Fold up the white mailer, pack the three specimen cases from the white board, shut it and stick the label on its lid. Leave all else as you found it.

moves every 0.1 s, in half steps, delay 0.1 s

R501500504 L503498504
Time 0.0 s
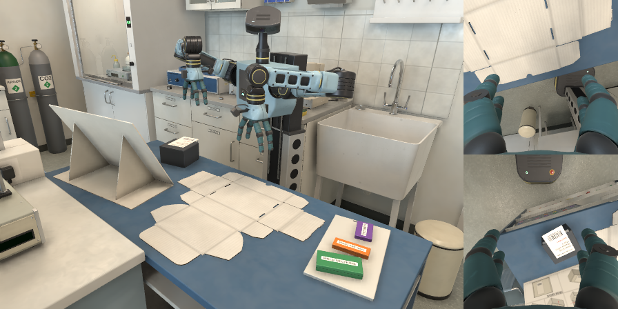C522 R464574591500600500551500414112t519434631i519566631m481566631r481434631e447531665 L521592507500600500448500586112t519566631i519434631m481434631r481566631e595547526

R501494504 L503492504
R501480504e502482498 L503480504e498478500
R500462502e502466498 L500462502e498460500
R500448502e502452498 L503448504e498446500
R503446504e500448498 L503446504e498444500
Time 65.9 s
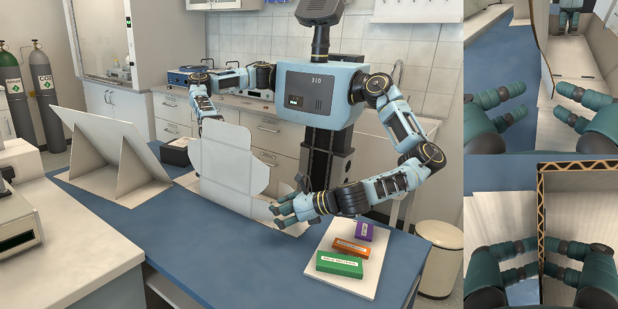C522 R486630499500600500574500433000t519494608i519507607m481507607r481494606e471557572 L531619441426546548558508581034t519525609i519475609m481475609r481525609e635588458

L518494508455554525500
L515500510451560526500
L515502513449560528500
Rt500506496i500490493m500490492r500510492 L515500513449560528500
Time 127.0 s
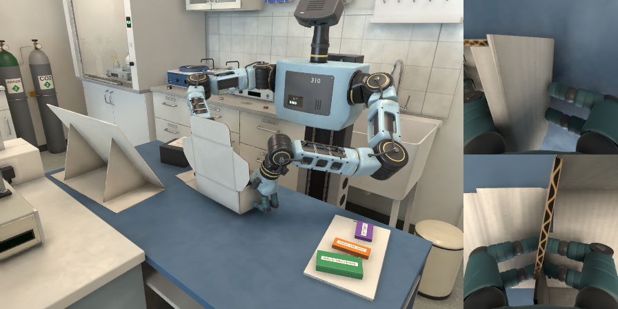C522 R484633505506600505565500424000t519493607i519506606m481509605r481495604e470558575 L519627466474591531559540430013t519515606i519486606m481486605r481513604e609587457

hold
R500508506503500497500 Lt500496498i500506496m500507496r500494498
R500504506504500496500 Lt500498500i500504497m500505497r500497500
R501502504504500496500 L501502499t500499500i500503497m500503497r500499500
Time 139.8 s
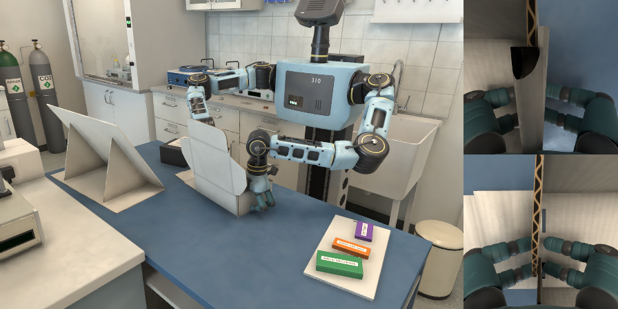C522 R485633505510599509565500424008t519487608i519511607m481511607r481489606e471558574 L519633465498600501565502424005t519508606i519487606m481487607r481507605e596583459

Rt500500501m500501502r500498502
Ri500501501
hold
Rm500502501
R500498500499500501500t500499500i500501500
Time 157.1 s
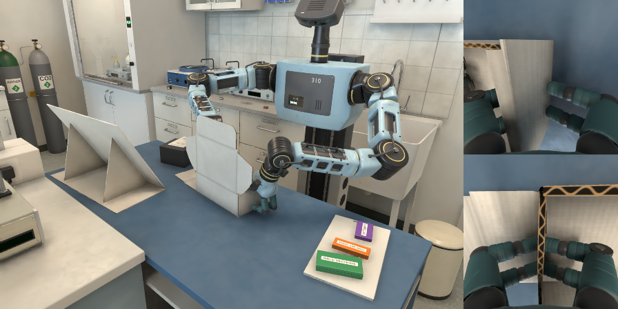C522 R485632505499600500564500424000t518494606i519506606m481506606r481494606e470558578 L518629467472590533558543431012t519514609i519486609m481486609r481514609e609587457

Ri500489492m500488492 L501498499511500509500
R501510501m500489492
Rt500507496i500489493r500512492
Rm500489493
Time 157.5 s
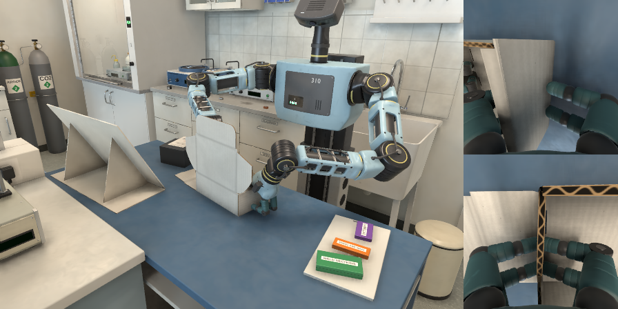C522 R485632505499600500564500423000t518493606i519506606m481506606r481494606e470558578 L518628467468587538556549434012t519514609i519486609m481486609r481514609e611588458

Ri500490493r500511492
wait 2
R501510501 Li500502499
R501508501
R501504501 L501502499
L501504499
L501508499
R501504501 L501508501
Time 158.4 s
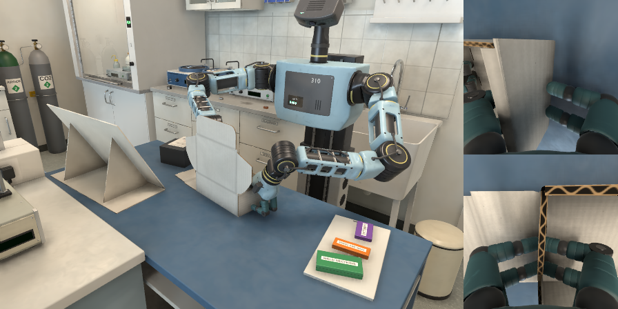C522 R485632505500600500564500424000t518493607i519506606m481506606r481493607e470558578 L518629467468587538556550434012t519514609i519486609m481486609r481514609e611589458

L501510501
L501510501i500501499m500502499
L501512499
L501514499
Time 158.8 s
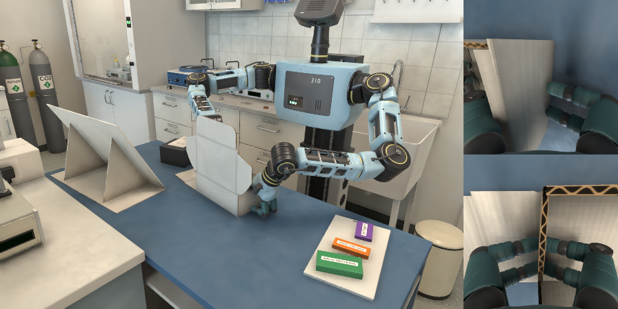C522 R485632505500600500564500423000t518493607i519506607m481506607r481493607e470558578 L518630467468587538556550434012t519514609i519486609m481486609r481514609e611589458

L503516500m500501499
L503520500
L503522500
L503522500r500500501
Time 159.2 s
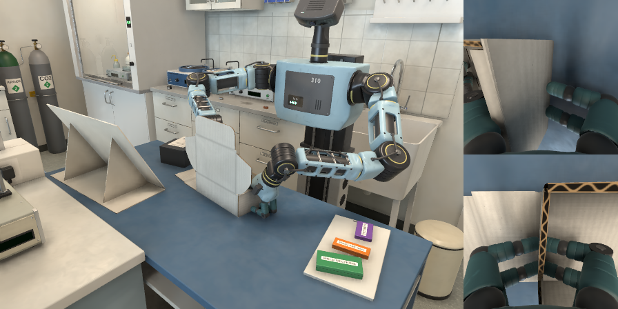C522 R485632505500600500564500423000t518493607i519506607m481506607r481493607e470558578 L518630467468587537556549433012t519514609i519486609m481486608r481514609e611589458

Li500501500
R501506501 L503520500m500501500
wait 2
Rt500506496i500490493m500490493r500510493 L503506500497500497500
Ri500491494m500491494r500509494 L503494500492502491500
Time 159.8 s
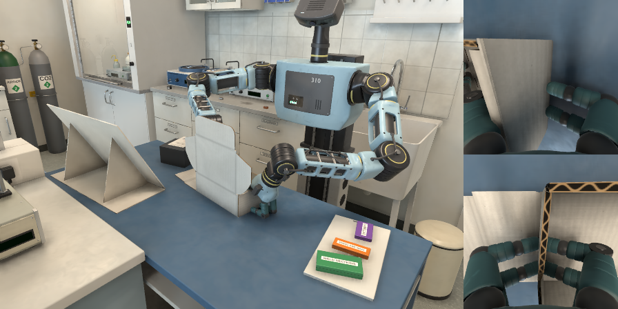C522 R484632505500600500564500423000t518493607i519506607m481506607r481493607e470558578 L518631467468587537556549433012t519514609i519486609m481486609r481514609e611589458

Ri500492494 L503488500479502481500m500502500
Rt500505497i500492495m500492495r500508495 L503488500466502469500t500495500i500501500m500500501r500495500
R500502503 L503490500453500461500i500499500
R500500503i500493495 L501492499451500461500t500495500i500499500m500499500r500495500
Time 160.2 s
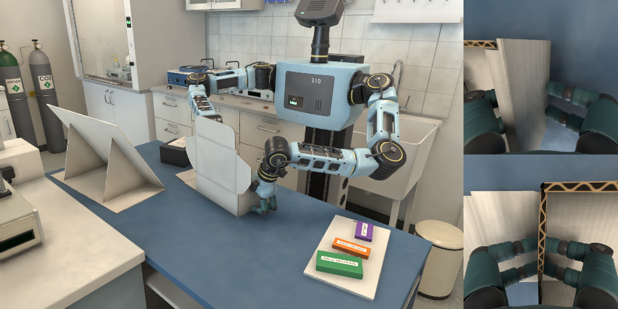C522 R485632505500600500564500424000t518493607i519506607m481506607r481493607e470558578 L518630466479594526560534428010t519512609i519486609m481486609r481512610e607587458

L501494499462500470500t500499499i500503498m500503498r500498498
Lt500498497i500507496m500508495r500495495
R507502496 L509496497488498490500t500496495i500510494m500511493r500492493
R513502488500498500500 L519498491490496493500
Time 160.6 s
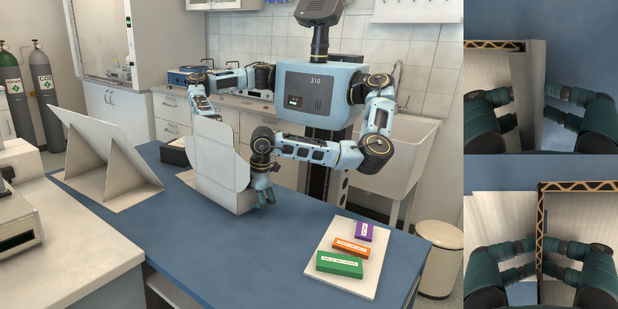C522 R484631505500600500564500423000t518493607i519507607m481507607r481493607e470557578 L519629466494600507564510423006t519510608i519488608m481488608r481510609e599583458

R525502474500494500500 L533498483493492495500i500507496m500507495
R534502463500490500500 L548500475497490497500m500507496
R544502454500488500500 L559500470499488499500
R549502449500486500500 L564500466500486500500
